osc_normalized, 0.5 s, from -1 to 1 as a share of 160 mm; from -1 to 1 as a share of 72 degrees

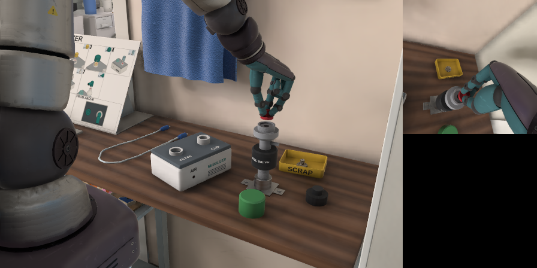R 554 -113 199, 0 0 -100, 82 -57 0, 1, tips 14 36 124, 24 51 126, 6 53 125, -10 42 56, -22 42 51. Base. Camera -189 -396 489, 78 47 -41, 51 -86 -1

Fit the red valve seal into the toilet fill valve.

[0.015, 0.006, -0.080, 0.000, 0.000, 0.000, 1.00, 0.000, 0.000, 0.000, 0.000, 0.000, 0.000, 0.000, 0.000, 0.000, 0.000, 0.000, 0.000, 0.000, 0.000, 0.000, 0.000, 0.000, 0.000]
